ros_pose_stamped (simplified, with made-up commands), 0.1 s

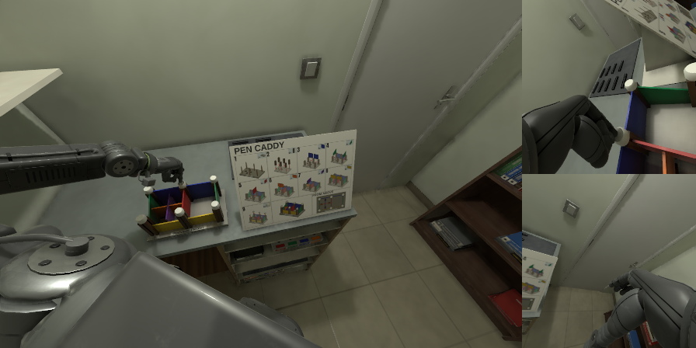R 525 -266 486, 0 0 -100, 100 0 0, 81, tips 13 -11 103, 18 89 104, 3 90 105, -10 90 102, -24 88 86. L 363 436 137, 1 0 -100, -98 17 -1, 0, tips 17 -37 68, 15 -39 104, 5 -37 62, -9 -33 56, -18 -32 50. Base. Head 23 49. Camera 124 30 600, 61 26 -75, 39 -92 0
right_pose: {position: {x: 0.5246, y: -0.2662, z: 0.4859}, orientation: {x: -0.707, y: -0.707, z: 0.000, w: 0.001}}
right_gripper: {position: 0.0806}
right_thumb: {thumb_x: 0.0126, thumb_y: -0.0105, thumb_z: 0.1032}
right_index: {index_x: 0.0177, index_y: 0.0890, index_z: 0.1043}
right_middle: {middle_x: 0.0034, middle_y: 0.0896, middle_z: 0.1053}
right_ring: {ring_x: -0.0105, ring_y: 0.0899, ring_z: 0.1022}
right_little: {little_x: -0.0236, little_y: 0.0879, little_z: 0.0857}
left_pose: {position: {x: 0.3631, y: 0.4355, z: 0.1368}, orientation: {x: -0.643, y: 0.766, z: -0.005, w: 0.004}}
left_gripper: {position: 0.0000}
left_thumb: {thumb_x: 0.0174, thumb_y: -0.0372, thumb_z: 0.0678}
left_index: {index_x: 0.0146, index_y: -0.0393, index_z: 0.1043}
left_middle: {middle_x: 0.0051, middle_y: -0.0366, middle_z: 0.0624}
left_ring: {ring_x: -0.0085, ring_y: -0.0334, ring_z: 0.0561}
left_little: {little_x: -0.0185, little_y: -0.0322, little_z: 0.0500}
base: {forward: 0.0000, left: 0.0000, turn_left: 0.000}
head: {pan: 0.400, tilt: 0.850}

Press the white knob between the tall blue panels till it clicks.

right_pose: {position: {x: 0.5249, y: -0.2658, z: 0.4856}, orientation: {x: -0.707, y: -0.707, z: 0.001, w: 0.001}}
right_thumb: {thumb_x: 0.0125, thumb_y: -0.0103, thumb_z: 0.1033}
right_index: {index_x: 0.0178, index_y: 0.0890, index_z: 0.1043}
right_middle: {middle_x: 0.0033, middle_y: 0.0896, middle_z: 0.1053}
right_ring: {ring_x: -0.0106, ring_y: 0.0899, ring_z: 0.1022}
left_pose: {position: {x: 0.3617, y: 0.4354, z: 0.1235}, orientation: {x: -0.643, y: 0.766, z: -0.003, w: 0.001}}
left_gripper: {position: 0.0003}
left_thumb: {thumb_x: 0.0182, thumb_y: -0.0371, thumb_z: 0.0677}
left_index: {index_x: 0.0142, index_y: -0.0412, index_z: 0.1052}
left_middle: {middle_x: 0.0050, middle_y: -0.0363, middle_z: 0.0622}
left_ring: {ring_x: -0.0087, ring_y: -0.0329, ring_z: 0.0559}
left_little: {little_x: -0.0184, little_y: -0.0323, little_z: 0.0499}
